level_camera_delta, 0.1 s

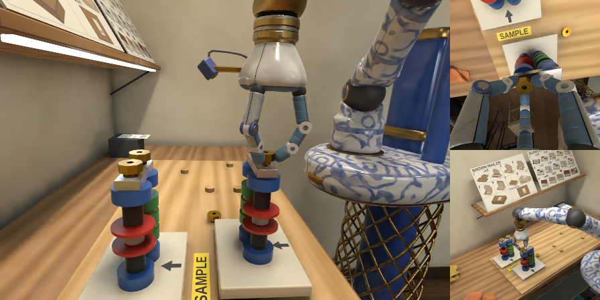R 64 97 378, 0 100 0, 59 1 81, 24, tips 0 -21 145, 18 9 145, -16 9 144. Base. Camera 300, 1 25 97, 100 -4 0

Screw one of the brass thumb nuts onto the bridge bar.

R501499501500500500486t500501499i497499499m502498499 B500500500
